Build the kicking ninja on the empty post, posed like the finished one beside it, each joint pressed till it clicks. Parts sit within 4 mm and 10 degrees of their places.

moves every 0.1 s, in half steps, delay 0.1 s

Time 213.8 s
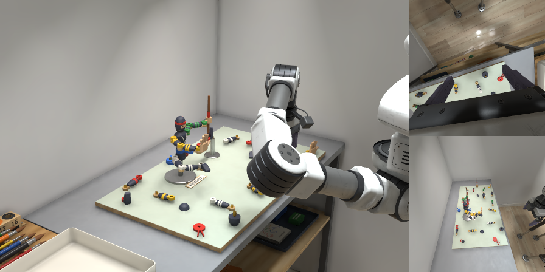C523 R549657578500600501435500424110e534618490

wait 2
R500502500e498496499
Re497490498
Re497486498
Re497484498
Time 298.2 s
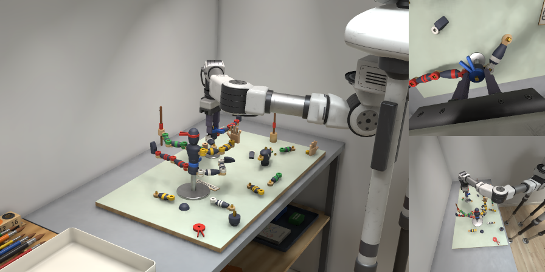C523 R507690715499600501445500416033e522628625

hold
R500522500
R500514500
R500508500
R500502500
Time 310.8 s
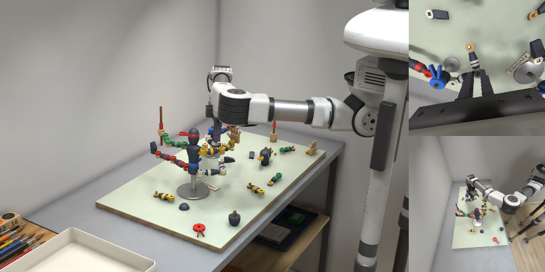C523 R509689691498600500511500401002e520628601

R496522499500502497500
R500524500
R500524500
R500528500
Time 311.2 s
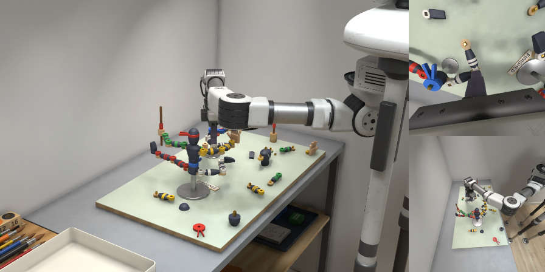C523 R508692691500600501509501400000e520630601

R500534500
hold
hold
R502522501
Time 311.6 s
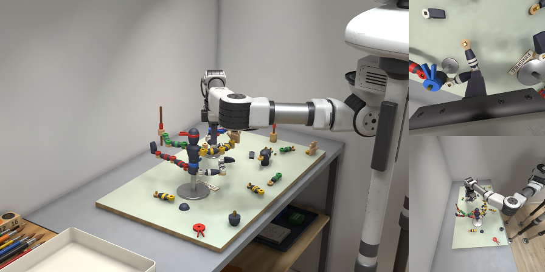C523 R508692691500600501509501400000e520630601

R502508501498500499536
R500484500
R500462500498500499500
R500454500
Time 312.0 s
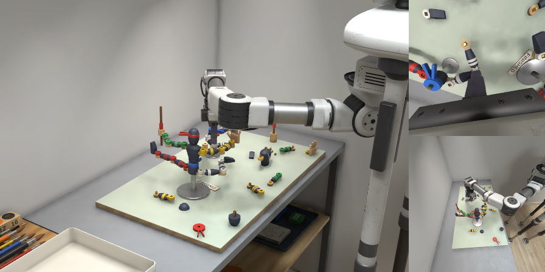C523 R507690691500600501509501400000e520628601

R502466501
hold
hold
hold
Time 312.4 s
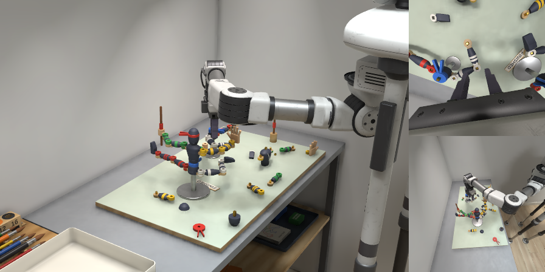C523 R508684691501600500509500400036e520625601

hold
hold
R509500504500492500500
R521502508500480500500
R541506518500462500500
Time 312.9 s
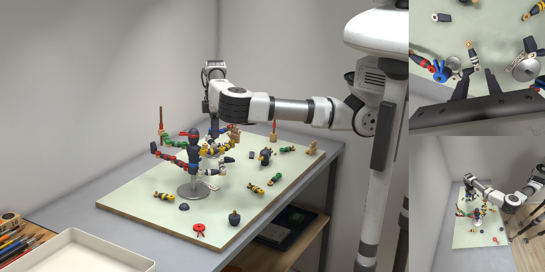C523 R510684692501600500516500401036e520625602

R558510526499446502500
R569518531499436502500
R574526535500430500500
R571538538500428500500
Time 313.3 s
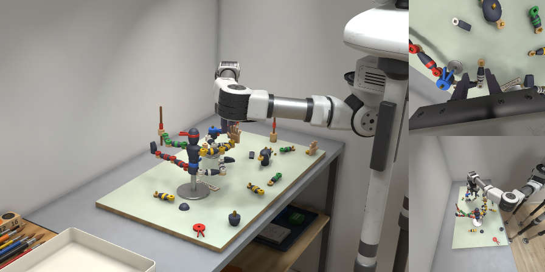C523 R524688698500600500557500418036e520625608

R566548542500428500500e500526550
R562558544500428500500
R559562541500430500500
R550556537500438500500
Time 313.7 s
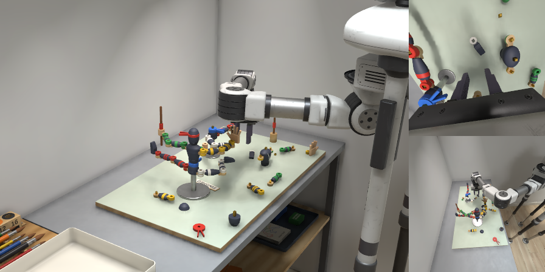C523 R537700707500600500591500458036e520631619

R540544530500448500500
R527530520502464501500
R516520512502480501500
R506508505500490500500
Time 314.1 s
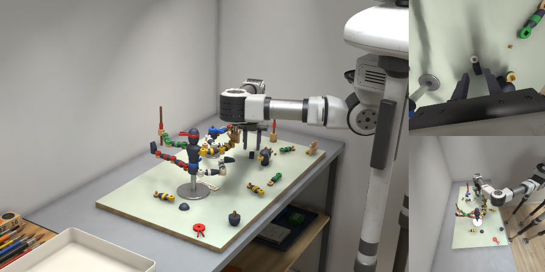C523 R544707712500600500599500485036e521635625

hold
hold
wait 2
R499514502
R499528502500502500500
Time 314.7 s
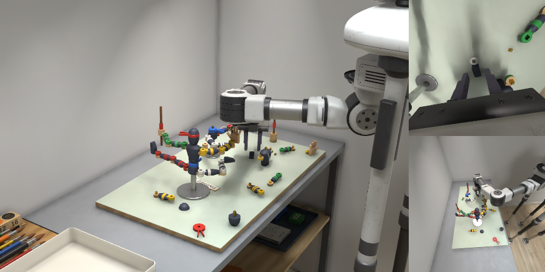C523 R544707712500600500599500486036e522636625

R500532503
R502524501
R500512500
hold
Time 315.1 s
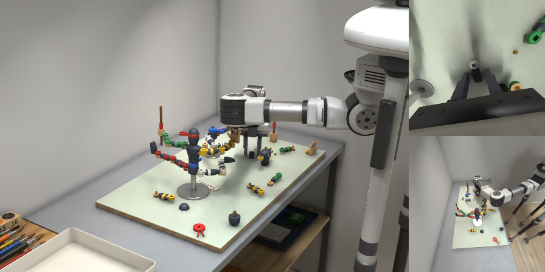C523 R544713713500600500599500485036e522638626

hold
R500500500500500500464
hold
hold
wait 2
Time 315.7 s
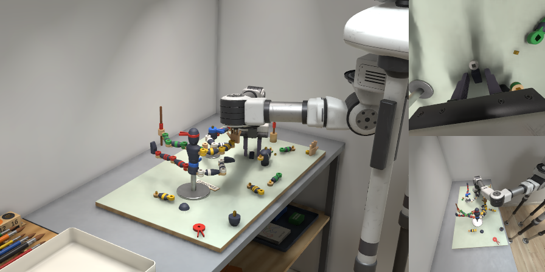C523 R544713713500600500599500485022e522638626

hold
hold
hold
R498486499
R498472496500498500500
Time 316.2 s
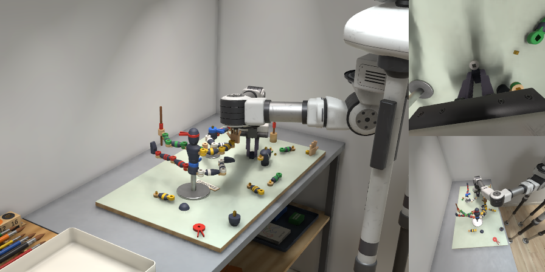C523 R544713713500600500599500485017e522638626

R496456485500490500500
R491446471500480500500
R479436447500466500500
R472430430500456500500
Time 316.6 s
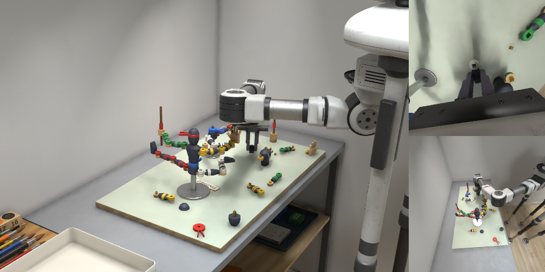C523 R542703708500600500600500496017e520631618

R469438425500452500500
R465450429500454500500e500478423
R460466440498460499500
R460480450498466499500
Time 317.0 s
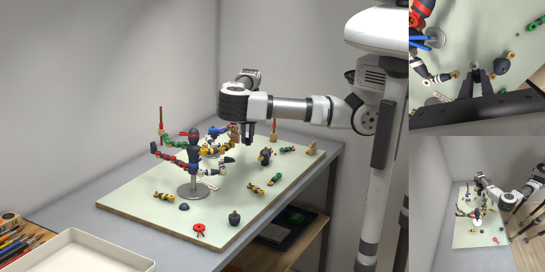C523 R535691693499600501595500530017e520626601

R466490465498474499500
R477496478499484502500
R490500490499492502500
R497502498
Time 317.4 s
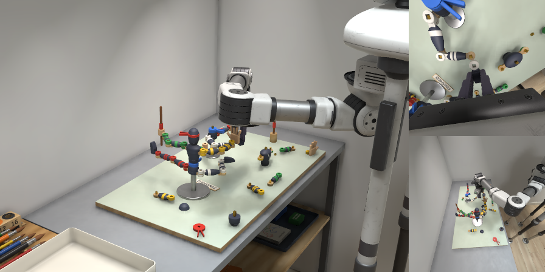C523 R529688686500600500589500545017e521624596

hold
hold
R500500500
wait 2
R497502508
R493504517
